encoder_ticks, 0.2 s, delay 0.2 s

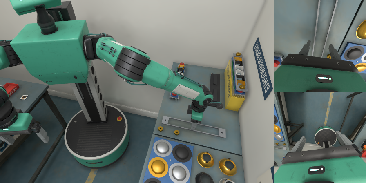R joints 110 11 -90 83 -72 96 -107, 577 39 1115, 0 0 -100, 0 -100 0, 110. L joints 114 20 121 97 -112 -51 -33, 371 695 846, 1 0 -100, 94 -33 1, 65. Torso joints 585. Base. Camera 880 430 1633, -69 -2 -72, 3 100 -6
3294,2174,1028,2987,1234,3145,826,110,3341,2280,3421,3152,774,1465,1674,65,585,0,0,2048

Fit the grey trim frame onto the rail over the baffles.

3294,2173,1028,2986,1234,3145,825,110,3335,2284,3428,3151,782,1471,1671,65,585,0,0,2048
